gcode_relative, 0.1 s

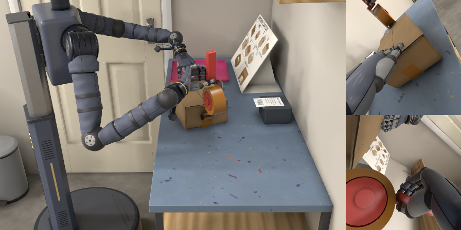R 502 -368 236, 99 -12 -2, 12 98 17, 16, tips 10 27 125, 22 57 124, 4 60 125, -12 62 122, -27 62 110. L 563 -16 70, 7 -23 -97, 12 97 -22, 28, tips 56 -104 74, 27 -142 99, 4 -152 103, -18 -145 98, -40 -124 85. Base. Camera -172 -1655 889, 33 81 -49, 92 -39 -4

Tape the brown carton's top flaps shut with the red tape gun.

T1 G91 G1 X-0.1 Y0.9 Z0.1 A2.7 B-1.1 C0.1 S0.9
T1 M100 (thumb) 1.3 0.4 -0.3
T2 G91 G1 X0.0 Y0.0 Z0.0 A0.0 B0.0 C0.0 S13.5
